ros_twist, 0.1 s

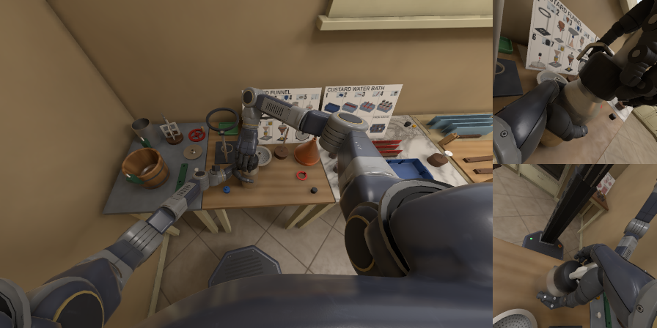R 476 -118 209, 0 0 -100, -91 42 0, 86, tips 15 -4 124, 21 97 126, 4 97 125, -13 95 122, -28 93 107. L 470 -129 97, -41 -85 -33, -90 44 0, 71, tips 15 -8 124, 21 -98 126, 4 -90 125, -13 -92 122, -28 -94 107. Base. Head -13 57. Camera 103 -16 768, 53 -12 -84, -22 -98 0

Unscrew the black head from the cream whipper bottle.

right_twist: {linear: {x: -0.007, y: -0.004, z: 0.084}, angular: {x: -0.03, y: -0.07, z: -0.35}}
right_gripper: {position: 0.080}
right_thumb: {thumb_x: 0.000, thumb_y: 0.000, thumb_z: 0.000}
right_index: {index_x: 0.000, index_y: 0.000, index_z: 0.000}
right_middle: {middle_x: 0.000, middle_y: 0.000, middle_z: 0.000}
right_ring: {ring_x: 0.000, ring_y: 0.000, ring_z: 0.000}
right_little: {little_x: 0.000, little_y: 0.000, little_z: 0.000}
left_twist: {linear: {x: 0.000, y: 0.000, z: 0.000}, angular: {x: 0.00, y: 0.00, z: 0.00}}
left_gripper: {position: 0.056}
left_thumb: {thumb_x: 0.000, thumb_y: 0.000, thumb_z: 0.000}
left_index: {index_x: 0.000, index_y: 0.000, index_z: 0.000}
left_middle: {middle_x: 0.000, middle_y: 0.000, middle_z: 0.000}
left_ring: {ring_x: 0.000, ring_y: 0.000, ring_z: 0.000}
left_little: {little_x: 0.000, little_y: 0.000, little_z: 0.000}
cmd_vel: {linear: {x: 0.000, y: 0.000}, angular: {z: 0.00}}
head: {pan: 0.00, tilt: 0.00}
